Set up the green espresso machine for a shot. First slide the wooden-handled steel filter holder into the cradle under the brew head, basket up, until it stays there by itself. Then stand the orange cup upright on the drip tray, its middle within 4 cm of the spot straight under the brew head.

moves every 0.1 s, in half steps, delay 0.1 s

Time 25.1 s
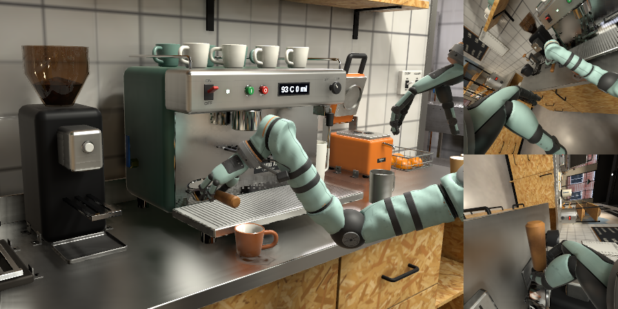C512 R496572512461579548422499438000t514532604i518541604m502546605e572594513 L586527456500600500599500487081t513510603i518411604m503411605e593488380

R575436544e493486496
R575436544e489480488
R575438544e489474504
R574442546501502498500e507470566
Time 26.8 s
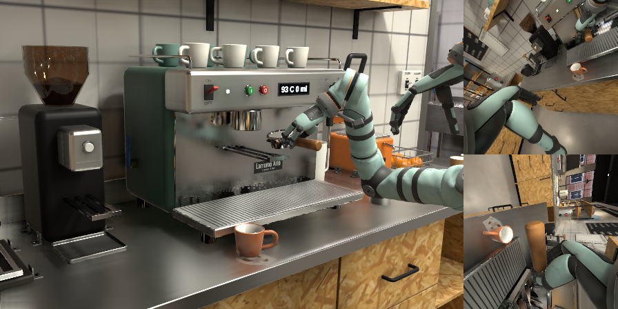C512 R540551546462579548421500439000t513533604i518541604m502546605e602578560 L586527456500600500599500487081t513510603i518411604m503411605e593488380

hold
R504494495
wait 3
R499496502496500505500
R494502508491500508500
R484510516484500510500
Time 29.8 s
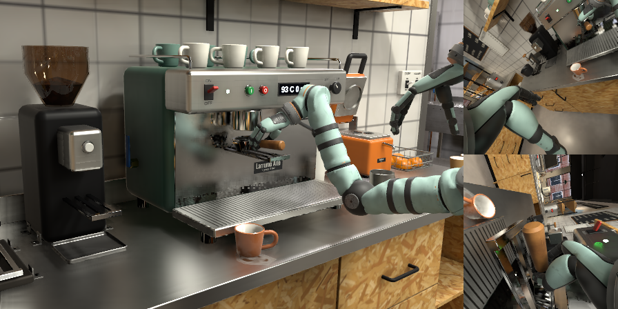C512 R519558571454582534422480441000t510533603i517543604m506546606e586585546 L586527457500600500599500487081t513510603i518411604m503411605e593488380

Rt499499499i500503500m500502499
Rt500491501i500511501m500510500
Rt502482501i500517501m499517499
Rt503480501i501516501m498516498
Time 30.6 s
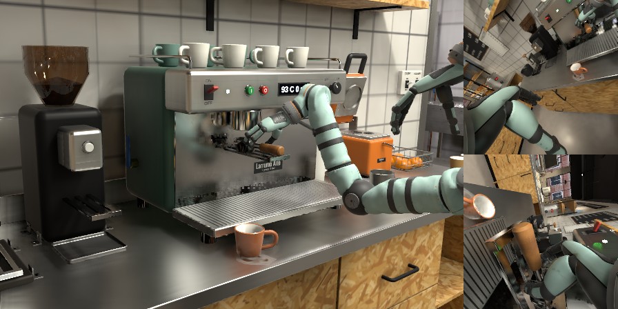C512 R520558571454582534422480441037t513514604i518562605m504564605e586585546 L586527456500600500599500487081t513510603i518411604m503411605e593488380

R506486492t500490500i500511500m500510500
R509476486t500485500i500516500m500515500
R513466482t500483500i500517500m500517500
R520460475t500483499i500516499m500517500
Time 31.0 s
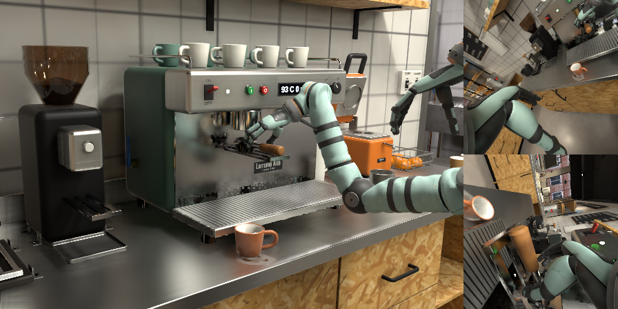C512 R521554569454582534422481441066t513500605i518579606m504578605e586582547 L586527456500600500599500487081t513510603i518411604m503411605e593488380

R529456465
R537460453e509490510
R546470442e517498517
R554478433e529502527
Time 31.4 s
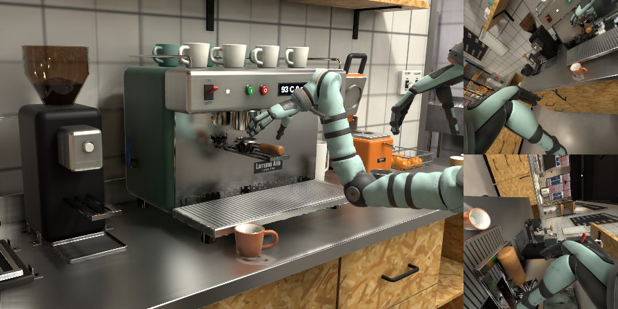C512 R527546561454581535421480441081t513490603i518589604m504589605e590580550 L586527456500600500599500487081t513510603i518411604m503411605e593488380

R557486425e540500533
R554496425500496500500e538502526
R543510429502492501500e528512516
R527526436504488501500e513528500
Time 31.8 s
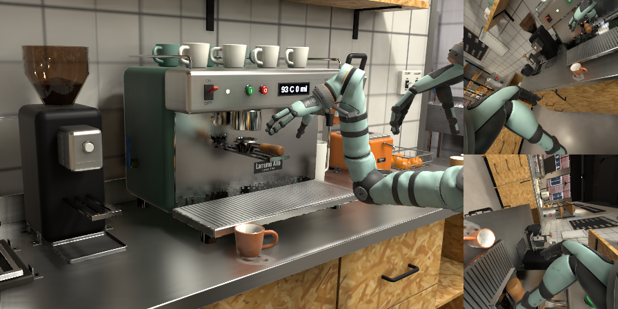C512 R539545546453581535422481440081t513489603i518589604m504590605e598581556 L586527456500600500599500487081t513510603i518411604m503411605e593487380

R509544445509484502500e495548481
R492560454512480505500e485572459
R478574458516476506500e477590437
R472578461518474507500e478594417
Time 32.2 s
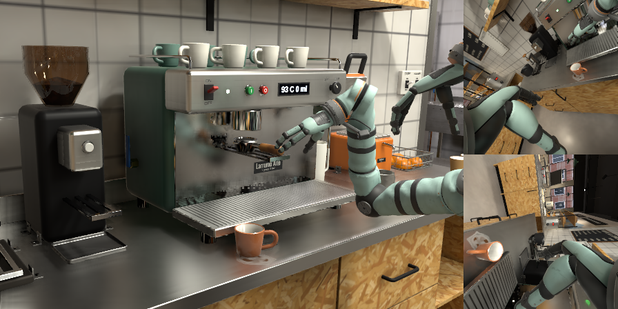C512 R538559533444575535433484427081t513489603i518589604m504590605e595596548 L586527456500600500599500487081t513510603i518411604m503411605e593488380

R471580463518474507500e483592405
R473580464519474505500e489584397
R473580464519474505500
R473574467518478507500
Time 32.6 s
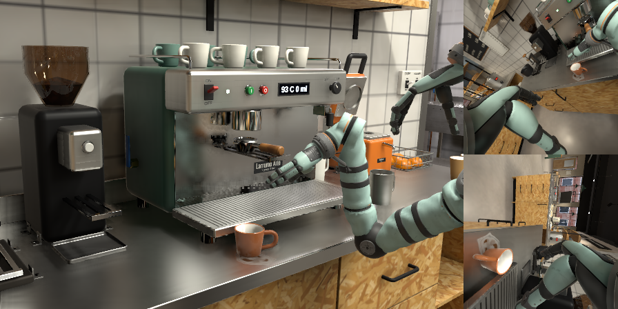C512 R531575527435568533448491415081t513489603i518589604m504590605e593615526 L586527456500600500599500487081t513510603i518411604m503411605e593488380

R476562472516482506500
R482546477512484505500
R490530484507488504500
R495516491506494502500
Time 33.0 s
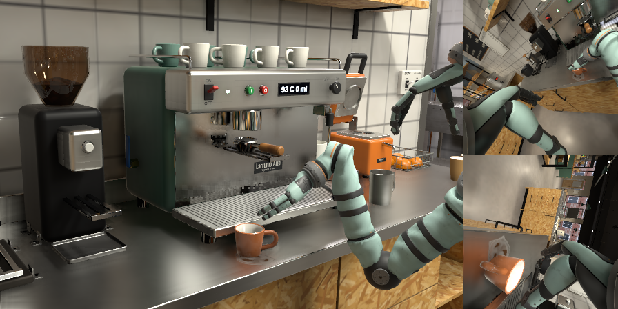C512 R526588521427562530461498408081t513489603i518589604m504590605e596622514 L586527456500600500599500487081t513510603i518411604m503411605e593488380

hold
hold
hold
hold
hold
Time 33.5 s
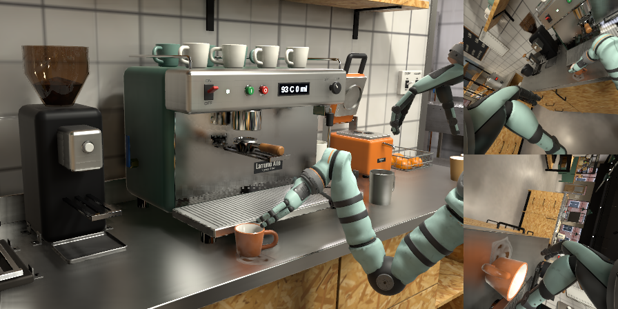C512 R525590521427561530462500407081t513489603i518589604m504590605e596623513 L586527456500600500599500487081t513510603i518411604m503411605e593488380

R503496500
hold
hold
R501496498
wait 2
R497502500e503502505
R492510501e508504509
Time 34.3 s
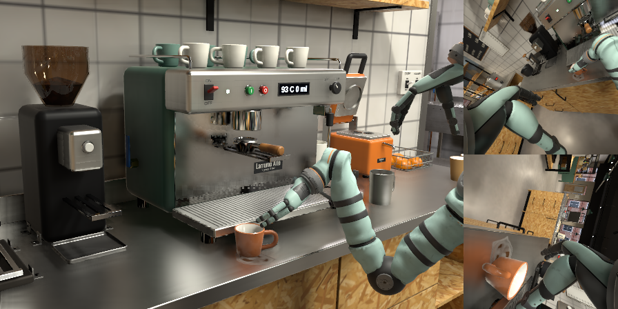C512 R525591521427561530462500407081t513489603i518589604m504590605e597623514 L586527456500600500599500487081t513510603i518411604m503411605e593488380

R483520504e511506506
R478528508498500499500e510506498
R474532509e510506501
R472532508e512504507
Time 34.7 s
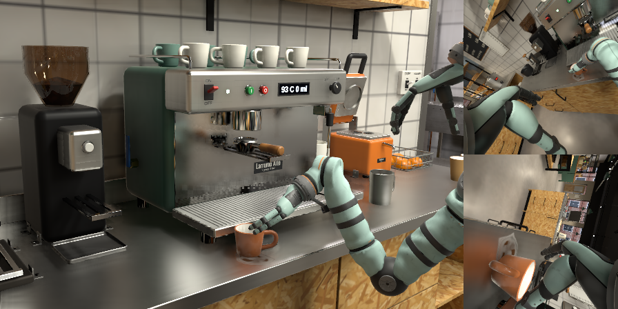C512 R520597523427562529462500407081t513489603i518589604m504590605e599624515 L586527456500600500599500487081t513510603i518411604m503411605e593488380

R475524508e506502505
R481516507
R487508503
R494500501
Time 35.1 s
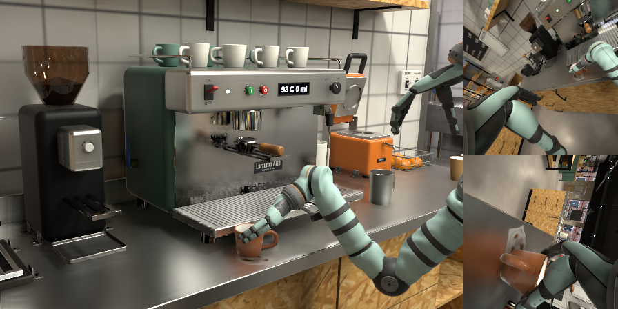C512 R514602525427562529462499407081t513489603i518589604m504590605e599624515 L586527456500600500599500487081t513510603i518411604m503411605e593488380

R498498499
hold
R501496498
Rt500507501i500497501m500497500
Rt500513501i500492501m500491500
Rt500516501i500489501m500488500
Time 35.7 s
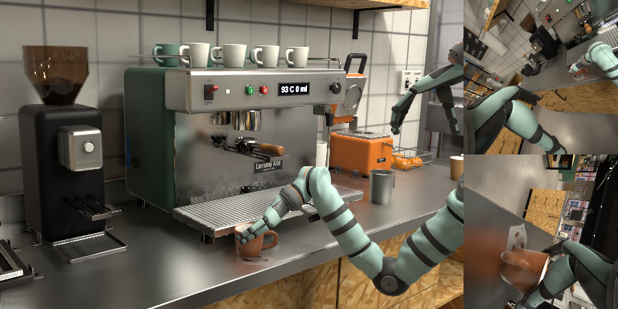C512 R514602525427562529462500407081t513493604i518587605m504588605e599624515 L586527456500600500599500487081t513510603i518411604m503411605e593488380

Rt500513500i500488500m500488500
Rt500498500i500496500m500488500
Rt500511500i500496501m500498500
Rt500523499i500490501m500496500
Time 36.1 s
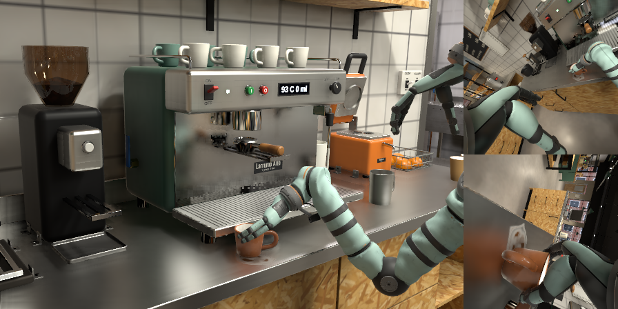C512 R514602525427562529462500407066t513499604i518578606m503578605e599624515 L586527456500600500599500487081t513510603i518411604m503411605e593488380

Rt501534497i499485501m500494500
Rt501530497i499483501m500491500
Rt501530496i499481500m500489499
Rm500488499
hold
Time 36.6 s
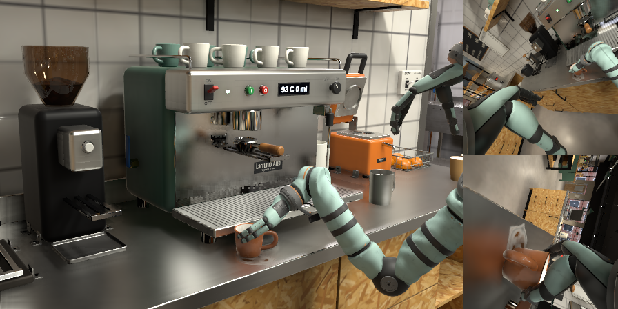C512 R514602525427562529462500407063t513504605i518579606m503580605e599624515 L586527456500600500599500487081t513510603i518411604m503411605e593488380

hold
R504484498
R506470499
R507452498
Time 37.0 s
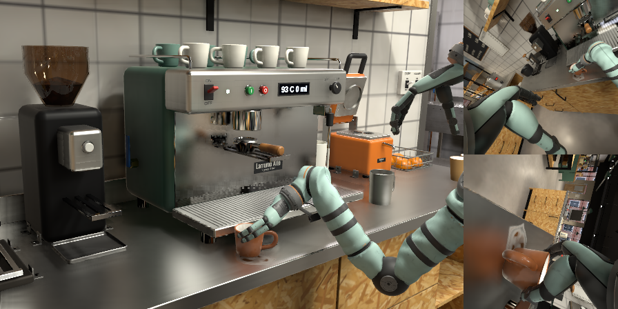C512 R514600525427562530462500407062t513504605i518579606m503579605e598623517 L586527456500600500599500487081t513510603i518411604m503411605e593488380

R510438498e474472522
R516430508e474466531
R523430519503498500500e481464544
R532444534503496500500e496468551
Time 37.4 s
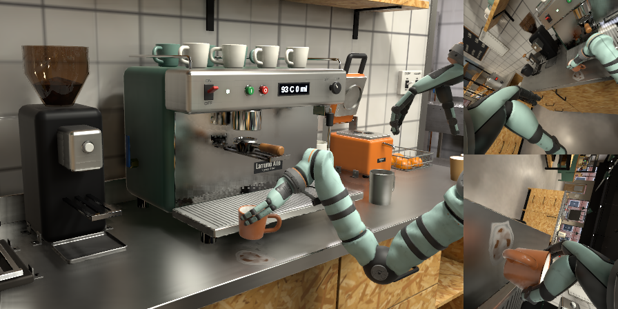C512 R518586527427562530463501407062t513504605i518579606m503579605e594616524 L586527456500600500599500487081t513510603i518411604m503411605e593488380

R541462550500494500500e514478556
R547478565499492502500e528486557
R551490576500492500500e539490556
R551496582500490500500e542488553
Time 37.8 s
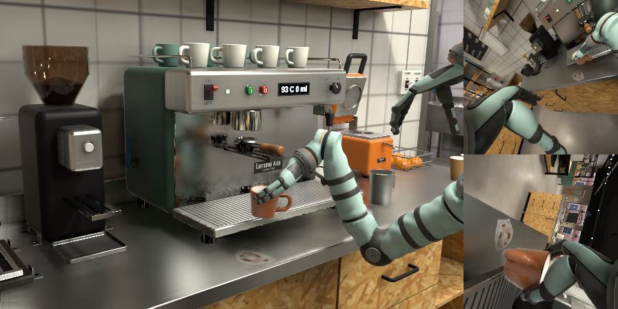C512 R527581542425561526468500405062t513504605i518579606m503579605e600613537 L586527456500600500599500487081t513510603i518411604m503411605e593488380

R546498582500488500500e539484550
R538498586501486498500e532476550
R528496586501484498500e523468545
R510496579500486500500
